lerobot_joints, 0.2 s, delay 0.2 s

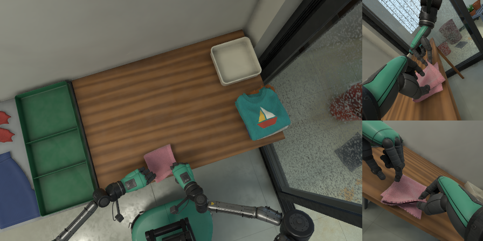R joints 50 71 -80 132 -1 -48 92, 442 -148 55, 28 23 -93, 95 8 31, 0, tips 15 36 125, 16 54 126, 6 44 65, -10 42 58, -21 41 52. L joints 66 43 -84 102 114 -27 -62, 444 -42 70, 12 -43 -89, -5 90 -44, 15, tips 15 -26 124, 15 -68 125, 7 -44 74, -10 -41 66, -21 -39 60. Torso joints 247. Base. Camera 465 -191 1164, 16 -5 -99, -32 -95 0
{"right_j1.pos": 50.4, "right_j2.pos": 70.9, "right_j3.pos": -79.8, "right_j4.pos": 132.3, "right_j5.pos": -1.2, "right_j6.pos": -47.7, "right_j7.pos": 91.5, "right_grip.pos": 0, "right_thumb_x.pos": 15.3, "right_thumb_y.pos": 36.1, "right_thumb_z.pos": 124.8, "right_index_x.pos": 16.5, "right_index_y.pos": 54.2, "right_index_z.pos": 126.2, "right_middle_x.pos": 6.5, "right_middle_y.pos": 44.5, "right_middle_z.pos": 65.1, "right_ring_x.pos": -9.8, "right_ring_y.pos": 41.7, "right_ring_z.pos": 58.0, "right_little_x.pos": -21.4, "right_little_y.pos": 41.3, "right_little_z.pos": 52.4, "left_j1.pos": 66.2, "left_j2.pos": 43.4, "left_j3.pos": -83.9, "left_j4.pos": 102.0, "left_j5.pos": 114.0, "left_j6.pos": -26.9, "left_j7.pos": -61.8, "left_grip.pos": 15, "left_thumb_x.pos": 15.2, "left_thumb_y.pos": -25.9, "left_thumb_z.pos": 124.2, "left_index_x.pos": 15.3, "left_index_y.pos": -67.8, "left_index_z.pos": 125.0, "left_middle_x.pos": 6.5, "left_middle_y.pos": -43.6, "left_middle_z.pos": 74.1, "left_ring_x.pos": -10.3, "left_ring_y.pos": -40.6, "left_ring_z.pos": 65.7, "left_little_x.pos": -21.2, "left_little_y.pos": -38.7, "left_little_z.pos": 59.8, "t1.pos": 247.4, "forward.pos": 0.0, "left.pos": 0.0, "turn_left.pos": 0.0}

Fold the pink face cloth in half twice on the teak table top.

{"right_j1.pos": 49.9, "right_j2.pos": 72.2, "right_j3.pos": -79.7, "right_j4.pos": 134.0, "right_j5.pos": -1.7, "right_j6.pos": -48.2, "right_j7.pos": 92.0, "right_grip.pos": 25, "right_thumb_x.pos": 15.0, "right_thumb_y.pos": 20.1, "right_thumb_z.pos": 124.3, "right_index_x.pos": 14.8, "right_index_y.pos": 73.1, "right_index_z.pos": 124.8, "right_middle_x.pos": 6.5, "right_middle_y.pos": 43.8, "right_middle_z.pos": 71.8, "right_ring_x.pos": -10.0, "right_ring_y.pos": 40.1, "right_ring_z.pos": 62.4, "right_little_x.pos": -20.8, "right_little_y.pos": 39.0, "right_little_z.pos": 59.8, "left_j1.pos": 66.2, "left_j2.pos": 43.4, "left_j3.pos": -83.9, "left_j4.pos": 102.0, "left_j5.pos": 114.0, "left_j6.pos": -26.9, "left_j7.pos": -61.8, "left_grip.pos": 16, "left_thumb_x.pos": 15.1, "left_thumb_y.pos": -26.0, "left_thumb_z.pos": 124.2, "left_index_x.pos": 15.1, "left_index_y.pos": -67.4, "left_index_z.pos": 124.9, "left_middle_x.pos": 6.5, "left_middle_y.pos": -43.7, "left_middle_z.pos": 74.3, "left_ring_x.pos": -10.4, "left_ring_y.pos": -40.6, "left_ring_z.pos": 65.7, "left_little_x.pos": -20.8, "left_little_y.pos": -38.7, "left_little_z.pos": 59.9, "t1.pos": 247.4, "forward.pos": 0.1, "left.pos": 0.0, "turn_left.pos": 0.0}
